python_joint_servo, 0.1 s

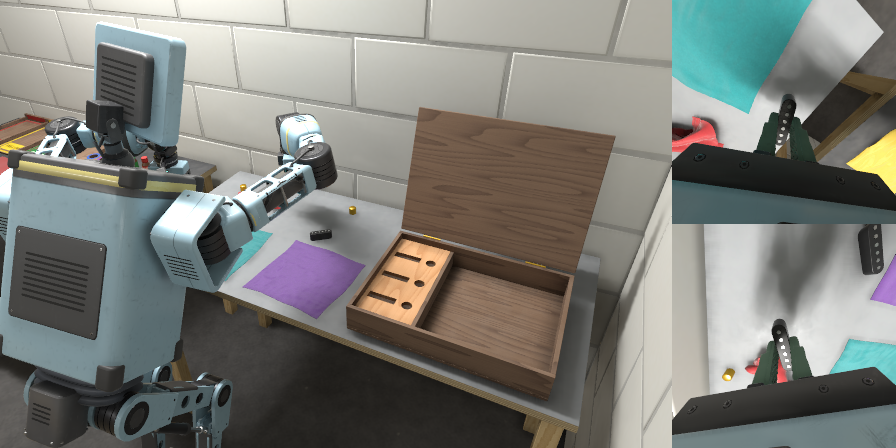R joints 132 31 -101 75 100 -87 -67, 618 -211 108, 0 0 -100, -94 -33 0, 17. L joints 129 35 -89 120 -83 91 -81, 421 113 115, 1 0 -100, -24 97 0, 17. Torso joints 345. Base. Camera -640 -835 891, 77 30 -56, 34 -94 -3
right.servo_j([2.302, 0.541, -1.758, 1.305, 1.747, -1.518, -1.161])
right.gripper.move(0.017)
left.servo_j([2.244, 0.603, -1.558, 2.086, -1.446, 1.596, -1.414])
left.gripper.move(0.017)
torso.move(0.345)
base.move(0.000, 0.000, 0.000)

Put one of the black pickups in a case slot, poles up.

right.servo_j([2.316, 0.557, -1.751, 1.351, 1.754, -1.531, -1.131])
right.gripper.move(0.000)
left.servo_j([2.249, 0.611, -1.548, 2.074, -1.429, 1.601, -1.302])
left.gripper.move(0.000)
torso.move(0.347)
